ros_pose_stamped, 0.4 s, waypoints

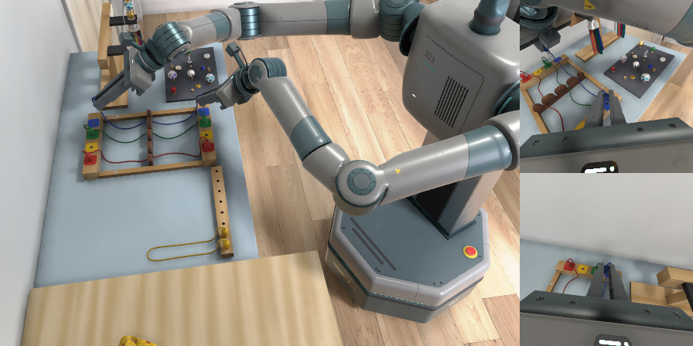R 856 -453 876, 75 -26 -61, -33 -94 0, 12. L 604 -367 838, 36 -67 -65, -88 -47 0, 13. Base. Camera 981 554 1723, -33 -54 -77, -86 51 1
right_pose: {position: {x: 0.8562, y: -0.4530, z: 0.8758}, orientation: {x: 0.885, y: -0.149, z: 0.435, w: 0.073}}
right_gripper: {position: 0.0123}
left_pose: {position: {x: 0.6038, y: -0.3671, z: 0.8379}, orientation: {x: 0.779, y: -0.469, z: 0.357, w: 0.213}}
left_gripper: {position: 0.0126}
base: {forward: 0.0000, left: 0.0000, turn_left: 0.000}

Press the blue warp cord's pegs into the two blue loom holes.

right_pose: {position: {x: 0.8576, y: -0.4539, z: 0.8761}, orientation: {x: 0.884, y: -0.148, z: 0.438, w: 0.074}}
right_gripper: {position: 0.0003}
left_pose: {position: {x: 0.6036, y: -0.3672, z: 0.8380}, orientation: {x: 0.779, y: -0.469, z: 0.357, w: 0.213}}
left_gripper: {position: 0.0000}
